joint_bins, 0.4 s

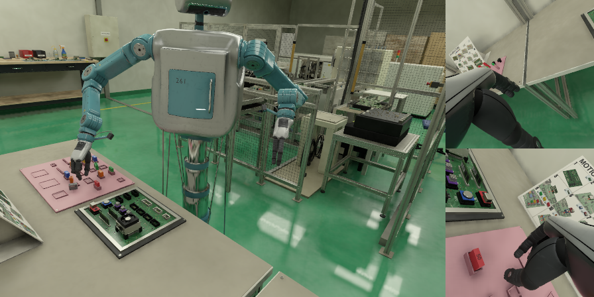R joints -11 63 -31 105 9 -31 58, 344 -379 64, 4 0 -100, 100 2 4, 13, tips 15 27 124, 15 66 126, 6 44 74. L joints -44 37 33 144 41 -67 14, 256 376 229, 0 0 -100, -100 0 0, 96, tips 15 12 123, 21 -106 124, 4 -106 125. Torso joints 505. Base. Camera 1206 347 622, -91 -16 -38, -20 98 6

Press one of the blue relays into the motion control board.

84 131 168 128 106 114 184 33 128 128 128 128 128 128 128 128 128 128 128 128 128 128 128 128 255 128 128 128 128 128 128 128 128 128 128 128 128 128
